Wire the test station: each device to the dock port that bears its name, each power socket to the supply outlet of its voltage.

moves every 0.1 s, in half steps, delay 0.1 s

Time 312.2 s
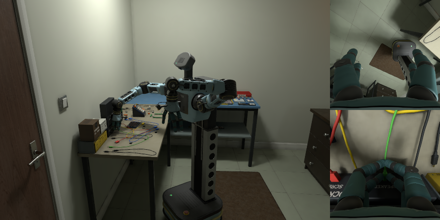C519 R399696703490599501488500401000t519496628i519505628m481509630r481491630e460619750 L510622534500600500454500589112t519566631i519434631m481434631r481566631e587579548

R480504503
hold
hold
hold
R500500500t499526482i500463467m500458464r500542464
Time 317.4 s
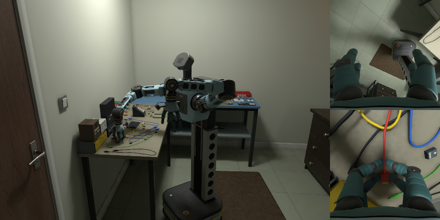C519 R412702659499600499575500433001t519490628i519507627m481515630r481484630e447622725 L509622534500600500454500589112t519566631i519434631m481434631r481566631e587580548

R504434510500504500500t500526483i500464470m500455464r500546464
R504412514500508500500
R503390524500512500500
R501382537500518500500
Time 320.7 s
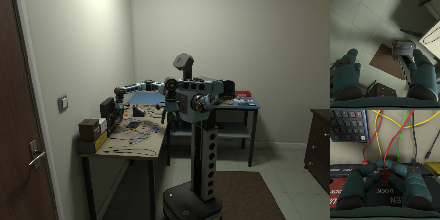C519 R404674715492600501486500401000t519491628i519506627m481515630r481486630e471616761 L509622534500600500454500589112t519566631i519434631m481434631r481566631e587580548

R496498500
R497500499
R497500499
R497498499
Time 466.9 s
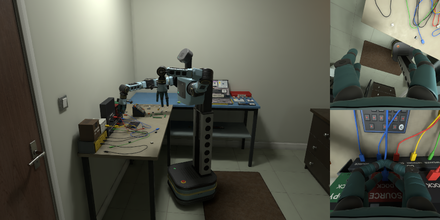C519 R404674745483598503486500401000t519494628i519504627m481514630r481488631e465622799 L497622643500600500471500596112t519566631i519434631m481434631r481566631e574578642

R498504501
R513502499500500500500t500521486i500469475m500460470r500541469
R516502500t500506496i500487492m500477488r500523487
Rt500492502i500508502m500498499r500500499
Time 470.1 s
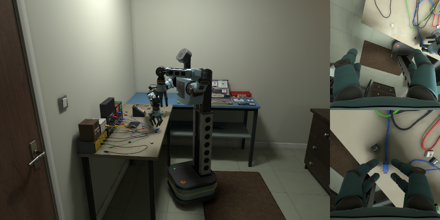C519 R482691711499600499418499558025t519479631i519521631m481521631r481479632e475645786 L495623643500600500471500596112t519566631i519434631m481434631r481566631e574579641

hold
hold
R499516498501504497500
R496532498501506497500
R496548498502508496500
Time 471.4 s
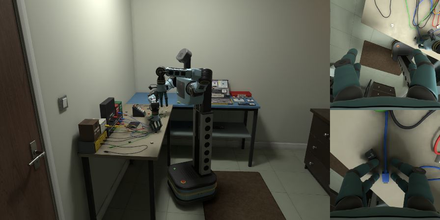C519 R481702711501600500421500561025t519479631i519520631m481521631r481479631e477649786 L495623643500600500471500596112t519566631i519434631m481434631r481566631e574579641

Rt500505500i500495500m500495500r500506500
Rt500505500i500495500m500495500r500506500
Rt500505500i500496500m500499500r500502500
Rt500503498i500494498m500493497r500507497
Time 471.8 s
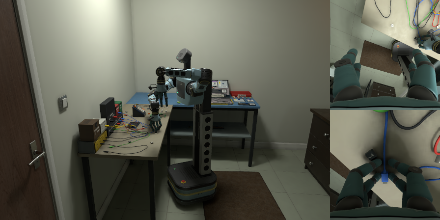C519 R481702711501600500421501561013t519485631i519514631m481515631r481484632e477649786 L495623643500600500471500596112t519566631i519434631m481434631r481566631e574579641

Rt500505497i500489496m500487495r500513495
Rt500507496i500486493m500483492r500518492
R503504501i500490495r500517493
Rt500505498i500492496m500483493r500518493
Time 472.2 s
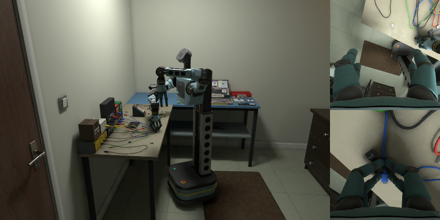C519 R481702711501600500421501561000t519491628i519505628m481513631r481485631e477649786 L495623643500600500471500596112t519566631i519434631m481434631r481566631e574579641

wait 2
R503486501t500512494i500481489m500472485r500528485
R501464502t500522487i500469476m500460471r500541471e487482506
R498430504500496500500t500526482i500464468m500455462r500546462e480468505
R493404507501490502500m500455462e475458506
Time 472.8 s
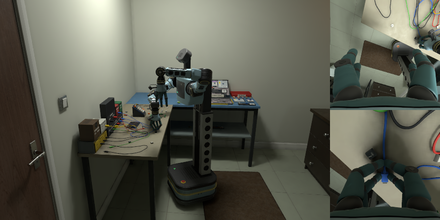C519 R481700711501600500421501561000t519493628i519504628m481512630r481486631e477648786 L495623643500600500471500596112t519566631i519434631m481434631r481566631e574579641

R482384513500480500500i500465468e470446512
R471378522502470499500e460422520
R456378532502460499500e454400533
R447384540504450500500e457388541
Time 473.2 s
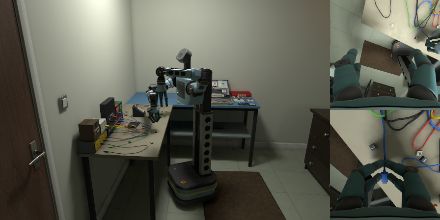C519 R478682713501600500415501553000t518493628i519503627m481512630r481486631e472639787 L495623643500600500471500596112t519566631i519434631m481434631r481566631e574579641

R434400550504438500500e465402550
R426416559504430500500r500546461e473418559
R417440567504422500500e479436569
R413458572504416500500e485456570
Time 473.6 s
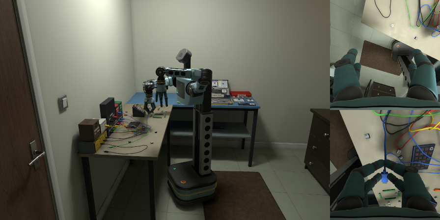C519 R467664721500600502402500522000t518493628i519503627m481512630r481486631e466622794 L495623643500600500471500596112t519566631i519434631m481434631r481566631e574579641

R411476576504414500500e489474570
R407490578506412501500
R408500580504412502500
R407506583504410502500
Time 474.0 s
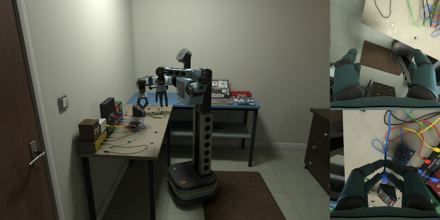C519 R451658734499600504404500472000t518493628i519503627m481512630r481486631e463615806 L495623643500600500471500596112t519566631i519434631m481434631r481566631e575579641

R407514585504412502500
R408524587505412504500
R407538585503414505500
R410546583503416505500
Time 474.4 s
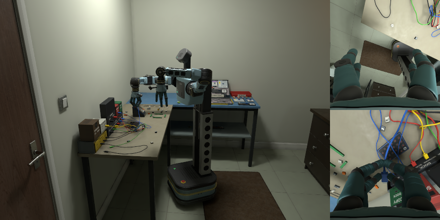C519 R434660749496600504431500428000t519493628i519503627m481512630r481486631e463616817 L495623643500600500471500596112t519566631i519434631m481434631r481566631e575579641

R416554577502422503500
R425558569502432503500
R444554553502448503500
R460542538500462504500
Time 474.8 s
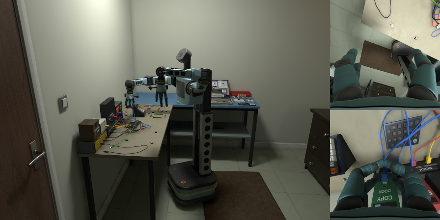C519 R419669763493600502471500404000t519493628i519503627m481512630r481486631e465619826 L495623643500600500471500596112t519566631i519434631m481434631r481566631e575579641

R479526520
R494512509501490502500
hold
hold
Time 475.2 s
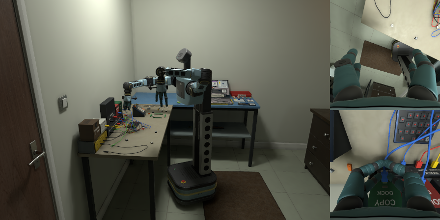C519 R413674768491600501487500401000t519493628i519503627m481512630r481486631e466621828 L495623643500600500471500596112t519566631i519434631m481434631r481566631e575579641

hold
hold
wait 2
R502496499498500497500
R497494499498502492500
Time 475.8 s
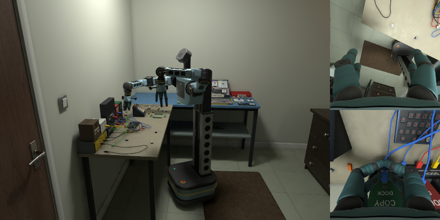C519 R413674768491600501487500401000t519493628i519503627m481512630r481486631e465621828 L495623643500600500471500596112t519566631i519434631m481434631r481566631e575579641

R494492499
R493496500500500496500
R493498500
R496500500
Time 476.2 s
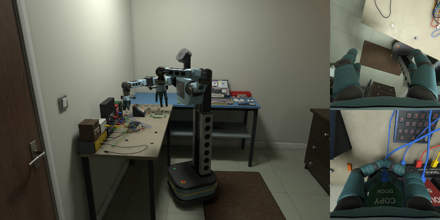C519 R411674768495600500487500401000t519493628i519503627m481512630r481486631e465621826 L495623643500600500471500596112t519566631i519434631m481434631r481566631e575579641

R496500500
R496500500
R494500501501500502500
R494502501500500504500
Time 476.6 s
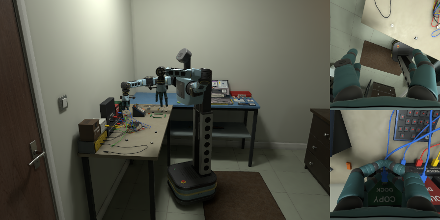C519 R410674768495600500487500401000t519493628i519503627m481512630r481486631e465621825 L495623643500600500471500596112t519566631i519434631m481434631r481566631e575579641

R491502501501500506500
R491504501501500509500
R487504501501500509500
R485506502501500509500
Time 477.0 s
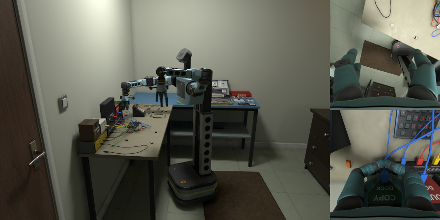C519 R409674768492600501487500401000t519493628i519503627m481512630r481486631e465621825 L496623643500600500471500596112t519566631i519434631m481434631r481566631e575579641

R482506502
R480504503
R480504503
R479504504
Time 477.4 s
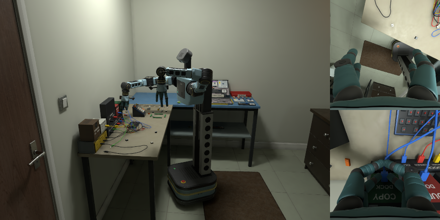C519 R407674768489599501487500401000t519493628i519503627m481512630r481486631e465621825 L496623643500600500471500596112t519566631i519434631m481434631r481566631e574578641

hold
hold
R480506503
hold
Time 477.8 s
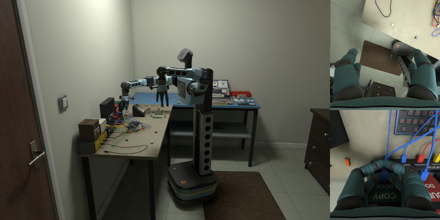C519 R407674768490599501487500401000t519493628i519503627m481511630r481486631e465621824 L497623643500600500471500596112t519566631i519434631m481434631r481566631e574578642

hold
R497502499
R512500497t500520488i500471477m500461471r500541471
R515500498500500500500t500506497i500490494m500481490r500522489
R514500496t500492503i500510503m500502500r500501499
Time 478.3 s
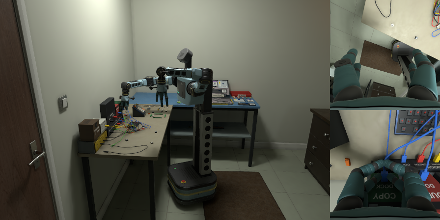C519 R407674768489599501487500401000t519493628i519503627m481512630r481486631e465621824 L496623643500600500471500596112t519566631i519434631m481434631r481566631e574578642

R512498497t500489503i500515504m500506501r500497500
Rt500488503i500516504m500507501r500497500
Rt500494502i500514503r500498500
R506496499t500499500i500508501m500502500
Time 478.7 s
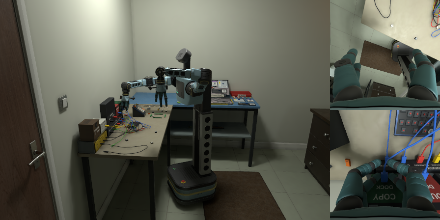C519 R408674768489599501487500401016t519483631i519515631m481516631r481482631e465621826 L495623643500600500471500596112t519566631i519434631m481434631r481566631e574579641

R509482499t500501500i500501500r500501500
R515464502i500497500m500499500
R520460521
R517466543i500497500
